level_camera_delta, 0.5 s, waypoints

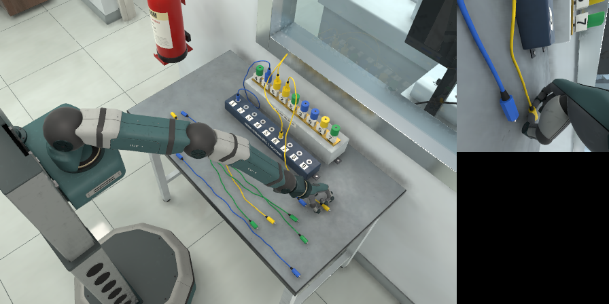R 330 1324 661, 41 79 -46, 75 0 66, 4, tips 17 33 107, 18 61 108, 6 43 74. Base. Camera 2125, -1 82 57, 100 1 0

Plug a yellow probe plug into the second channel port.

R499502499500500500496t502513493i502486493m500500496 B500500500
